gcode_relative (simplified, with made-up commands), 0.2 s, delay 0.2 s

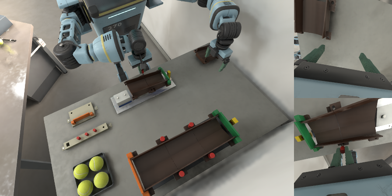R 490 -43 131, 0 1 -100, 0 -100 -1, 13. L 631 340 116, -1 0 -100, 100 0 -1, 110. Base. Camera 988 -211 794, -44 15 -89, 45 89 -7

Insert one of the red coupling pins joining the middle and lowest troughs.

T1 G91 G1 X0.4 Y-0.5 Z-1.6 A0.0 B0.0 C0.0 S0.0
